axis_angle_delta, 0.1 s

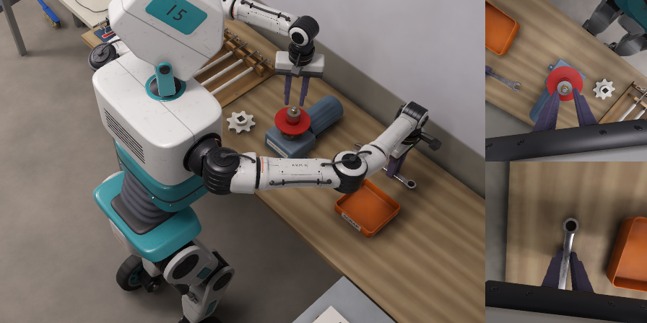R 595 -407 13, 0 0 -100, -100 -6 0, 19. L 423 -122 214, 0 0 -100, -70 72 1, 31. Base. Camera -497 -899 1495, 41 44 -80, 75 -66 2

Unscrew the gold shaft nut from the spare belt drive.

right position: 0.0 0.0 0.1; rotation: 0.99 -0.10 0.11 0.1; gripper: 0.0
left position: -0.1 -0.3 -0.4; rotation: -0.50 -0.31 0.81 0.4
base: 0.0 0.0 0.0
